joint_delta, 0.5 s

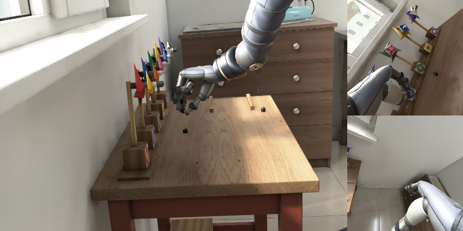R joints 77 49 -50 113 61 -99 50, 545 -226 419, 0 0 -100, 100 0 0, 96, tips 15 -12 123, 21 106 124, 4 106 125, -13 107 122, -28 104 102. L joints 34 81 -83 113 -27 -51 98, 463 445 99, 37 34 -86, -92 4 -38, 7, tips 15 -35 125, 24 -57 125, 6 -57 126, -10 -41 59, -21 -41 53. Torso joints 717. Base. Camera -214 1243 393, 64 -71 -29, -76 -65 -8

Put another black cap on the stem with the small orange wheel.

Rt500500500 L439498476521252319530493t501495498i500502499m500502499r500500501l500500500 B500500500
